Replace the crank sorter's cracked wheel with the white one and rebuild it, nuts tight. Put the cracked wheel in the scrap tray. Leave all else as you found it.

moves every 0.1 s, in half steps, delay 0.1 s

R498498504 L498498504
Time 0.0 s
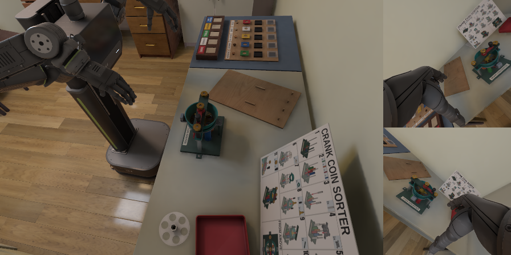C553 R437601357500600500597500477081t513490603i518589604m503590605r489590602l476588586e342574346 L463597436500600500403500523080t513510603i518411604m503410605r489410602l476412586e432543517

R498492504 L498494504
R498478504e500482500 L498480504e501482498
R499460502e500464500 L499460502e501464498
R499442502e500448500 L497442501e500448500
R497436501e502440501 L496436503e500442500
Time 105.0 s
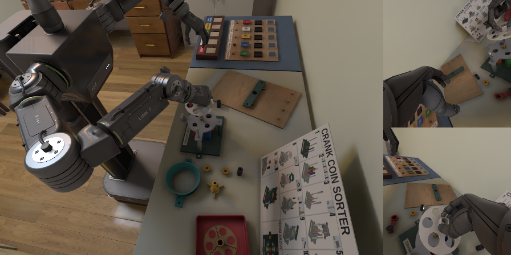C553 R494632376491594534597500526014t514525604i520551605m505552605r492537547l482535543e427587297 L493619444500600500406500535050t512492605i520430605m505430605r492466555l482467550e443586522

hold
Rt500518494m500490496
Rt500517494i499492497
Rt500516495m499491496
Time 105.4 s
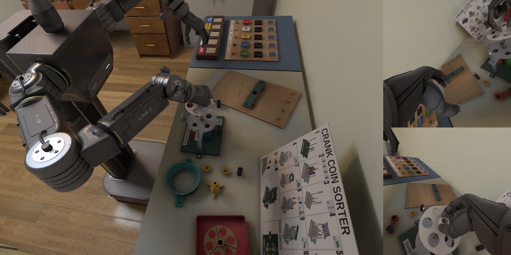C553 R494632376491594534597500526014t513525604i520551605m506552606r492537547l482535543e427587297 L493619444500600500406500535050t512492605i520430605m505430605r492466555l482467550e444586522

Rt500515495i498493497m499492496
R498500499496500498500t500514496i498494498
R500502500492500494500m500492497
R499506502488500492500t500518494i499492497m500491496
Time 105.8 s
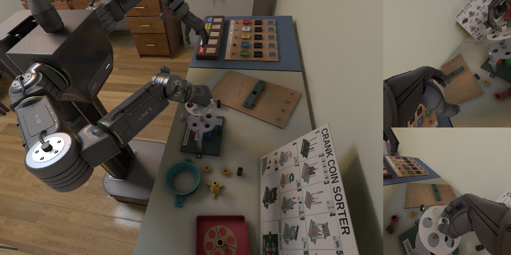C553 R494632376492594533597500526014t513525604i520551605m505552605r492537547l482535543e427587297 L493619444500600500406500535050t512492605i520430605m505430605r492466555l482467550e444586522

R499508502486500491500
R499516502488500492500
R500528500492500494500m500490496e506500505
R498548499e508512506
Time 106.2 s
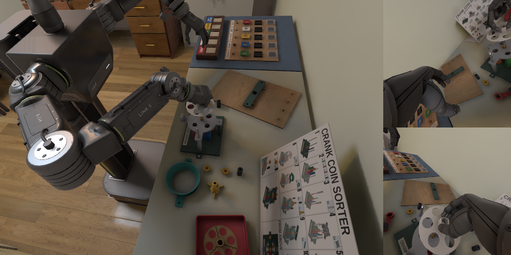C553 R495634376496596527597497526014t513525604i520550605m505552605r492537547l482535543e428586298 L493619444500600500406500535050t512492605i520430605m505430605r492466555l482467550e444586522

R498570499t501519493
R497582501
R497578501
R497566501
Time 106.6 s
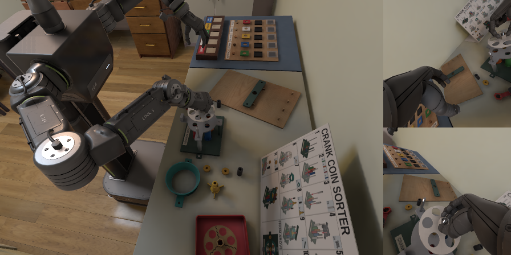C553 R495644376497597525596497526014t514525604i520550605m506552605r492537547l482535543e429591299 L493619444500600500406500535050t512492605i520430605m505430605r492466555l482467550e444586522

R496552498
R496540498t500517494
R496530498
R498520499
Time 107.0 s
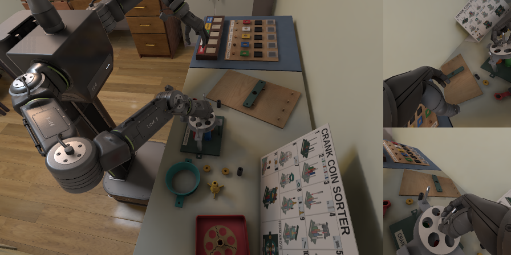C553 R495653376497597525596497526014t514525604i520551605m506552605r492537547l482535543e430595299 L493619444500600500406500535050t512492605i520430605m505430605r492466555l482467550e444586522

hold
hold
hold
hold
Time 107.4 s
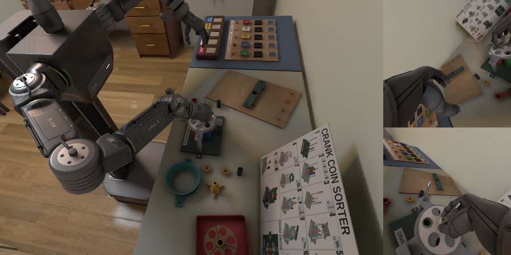C553 R495655376497597525596496526014t514525604i520551605m506552605r492537547l482535543e430596299 L493619444500600500406500535050t512492605i520430605m505430605r492466555l482467550e444586522

Rt500509498i499496499m500495498 Lt500495500i500505500m500505500
R498498499t500499500i500499500m500499500 L498496499t500489500i500510500m500510500
Ri500501500m500501500 Lt500494500i499503500m500502500
R498496499t500499500i500502500m500502500 Lt500500499i499501500m500501500
R497486501t500499500i500503500m500502500 Lt500497500i500504500m500503500
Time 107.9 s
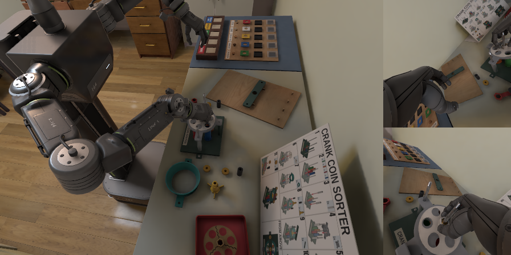C553 R495655376497597525596497526017t514523604i520552605m506554606r492537547l482535543e430596299 L493619444500600500406500535037t512485605i520436606m505436605r492466555l482467550e444586522

R497472501t500498500i500503500m500503500 L495500496t501493499i500505499m500504499l501500500
R497442501t500495500i500506500m500506500r500498502l500499502 L492506483499502497500t501484497i499508498m500507498r500500498l501499498
R498414499t499497500r500499503e496454498 L487514465497506496500t500499500i500501500m500502500r499500500l500500501
R497394496r500498505l501498504e491438496 L480526433496512494500t500496499i500503500m500503500l500500501
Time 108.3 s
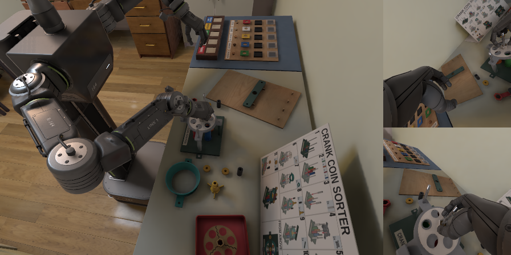C553 R495650376497597525596496526026t514520604i520557605m506559606r492535548l481535544e429593299 L493620443500600500406500535021t513475603i519442604m505441604r492466554l482467549e445586521

R493392492i500502500r500500504l500500503e486438493 L472536405494518493500t499506501i501498501m500498501r500500501
R481416474499496497500r500500502l500500503e468460478 L467546381493522492500
R468448450497492492500r500500502e447484462 L464550369491526491500
R452486418496488485500m499499499e413508440 L462550363490526489500t500502501i500499500
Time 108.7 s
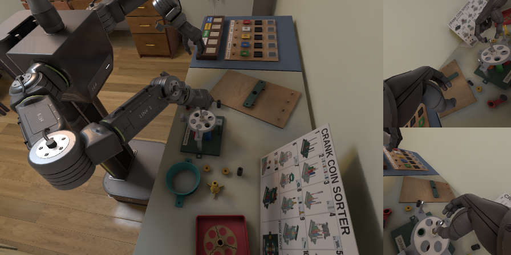C553 R494635374497597525596496527029t513519604i520560605m506561606r492535553l482534548e425585296 L489625428504600497410505543027t512480604i520441605m505440605r492466555l482467550e454587513

R440512397496486480500r500500502l500500501e387520430 L459550362490526489500
R436524391496484480500r500499502l501499502 L459552362490526489500
R441526400495486482500 L459552362490526489500e567536390
R454524423497488488500 L461552362490526489500e558538381
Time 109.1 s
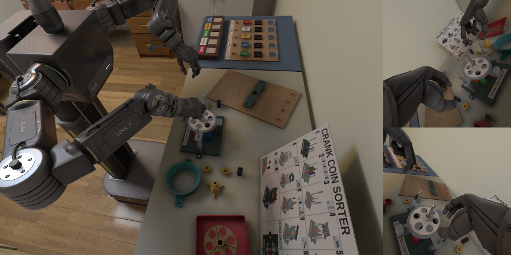C553 R485636359505597523593487534028t513519604i520560605m505560605r492534555l482533550e407589285 L484633407509599492417512555029t512481605i520440605m505440605r492466555l482467550e466592497

R466522445498492490500 L462552363490526489500e551540382
R471526453497492492500 L462552363490526489500e542546383
R470534451497492492500 L464554364490526489500e531550378
R461548433497490488500 L463556366490526489500e521554384
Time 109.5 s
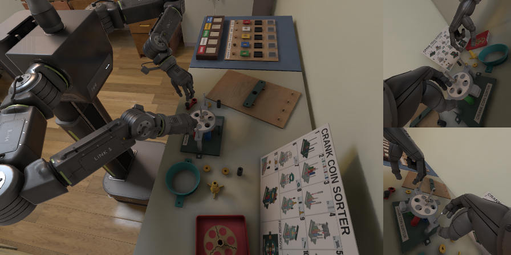C553 R480640349510597522590482539028t513519604i520560605m505560605r492534555l482533550e396592282 L478642385513598486427519565029t512481605i520440605m505440605r492466555l482467550e473598478

R450564417496488485500 L463560368490526489500e511558386
R442578402495486482500 L463568370490526489500e502562388
R438584396496486480500 L464574373491524491500e493566393
R437586393496484480500 L467578376491524491500e485566396
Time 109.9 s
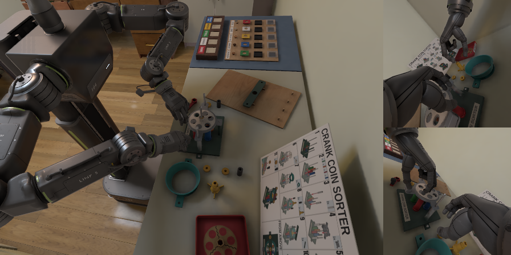C553 R473650336516596521586476545028t513519604i520560605m505560605r492534555l482533550e381596280 L473651364515597479438526574029t512481605i520440605m505440605r492466555l482467550e474607460

R439584394494484480500 L469578382491522491500e477564399
R446574404493486481500 L471570396492520489500e473556410
R455562417494490484500 L476560414493518492500
R467542443495492487500 L484542440494512493500
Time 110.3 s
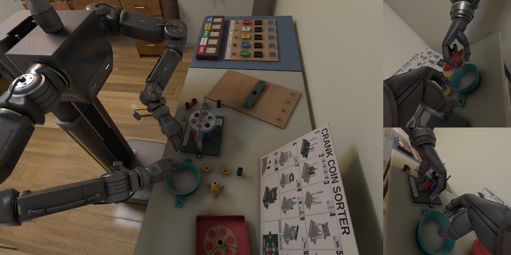C553 R464663319524595521579469552028t513519604i520560605m505560605r492534556l482533550e371597280 L468663345517595473448531579029t512481605i520440605m505440605r492466555l482467550e470616446

R479526464 L491526463495508496500
R490512484 L495514482
hold
hold
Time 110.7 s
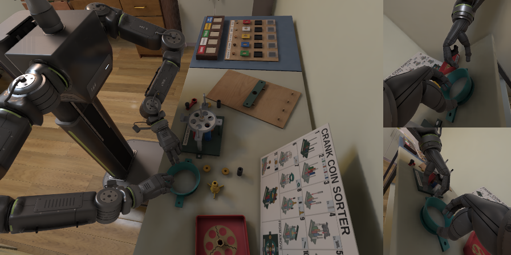C553 R461667313528594520576466555028t513519604i520560605m505560605r492534556l482533550e369597281 L467668338518594471452534581029t512481605i520440605m505440605r492466555l482467550e469619442

hold
L499498502
hold
R499498502
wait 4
L500498504
R497496505
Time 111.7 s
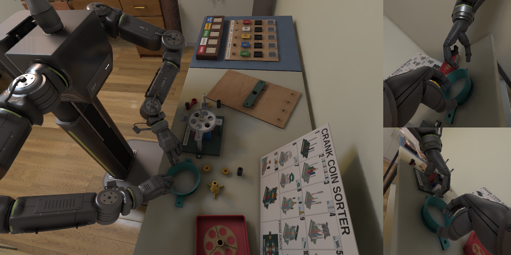C553 R461668313528594520576466555028t513519604i520560605m505560605r492534556l482533550e369597281 L467668338518594471452534581029t512481605i520440605m505440605r492466555l482467550e468619442

hold
L498498504
hold
hold
R503510504500498500500t500505500i499496500m500496500 L498510499t500494500i500505500m500504500
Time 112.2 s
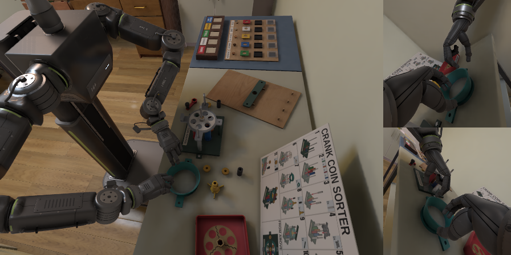C553 R461667313528594520576466555028t513519604i520560605m505560605r492534556l482533550e369597281 L467668338518594471452534581029t512481605i520440605m505440605r492466555l482467550e469619442

R506522505500496500500 L499520497500498500500
R509534509500494500500i500496500m500496500 L501532494t500494500i500505500m500504500
R511538510t500504500i500496500m500496500 L502536492500496500500t500495500i500505500m500504500
R509534509i500496500m500496500 L501532494t500495500i500505500m500504500
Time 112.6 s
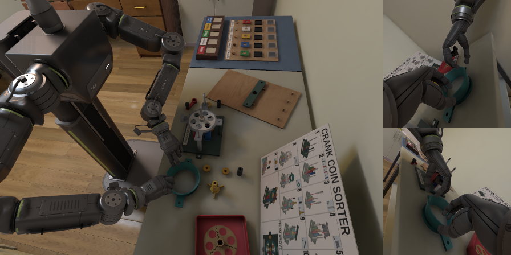C553 R462672314527594521575466557018t513524604i520555605m505555605r492534556l482533550e373598280 L467672337518594471452534581016t513474605i520446605m505445605r492466555l482467550e467622441

R505524509t500504500i500496500m500496500 L500524496t500495500i500505500m500504500
Rt500504500i500495500m500496500 Lt500495500i500505500m500504500
Rt500504500i500495500m500496500 Lt500495500i500505500m500504500
Rt500504500i500495500m500496500 Lt500495500i500506500m500504500
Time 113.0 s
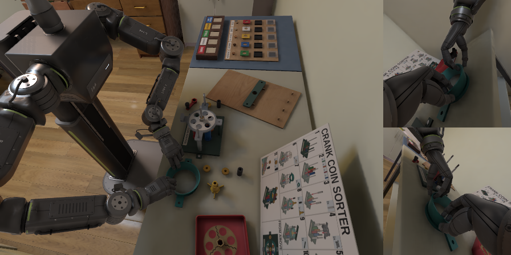C553 R463675315527594521575466557008t513529604i520549605m505549605r492534556l482533550e376599280 L467675337518594471451534580005t513468605i520452606m505450605r492466555l482467550e466624440

R499498502t500504500i500495500m500496500 Lt500495499i500506499m500504500
Rt500504500i500495500m500496500 Lt500499499i499501499m500504500
Ri500495500m500496500 Lm500505500
Rt500502499i500498499m500500499 Lt500497499i499503499m501500500
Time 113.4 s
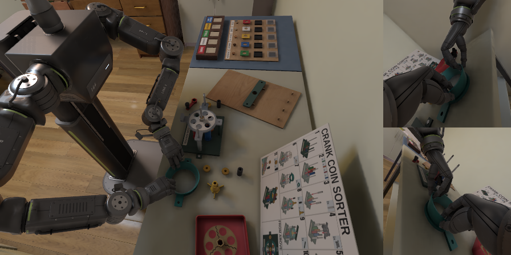C553 R463675315527594521574466557001t513531605i521545606m505546606r492534556l482533550e376599280 L467675337518594471451534580002t513468605i520454605m505454606r492466555l482467550e466624440

Rt500510496i498495497m500496497r500500499l500500499 Lt501488496i499507498m500503498r500500499l500500499
Rt501519492i497491495m500492495r500500497l500500498 Lt502479492i498511496m500507495r500500497l500500498
R499496502t502524489i497488494m499490495 L499496502t503475489i497513495m499510494l501500498
R499482502t503522490r500500497l501500498 L499482502r500500498l501500498e506484496
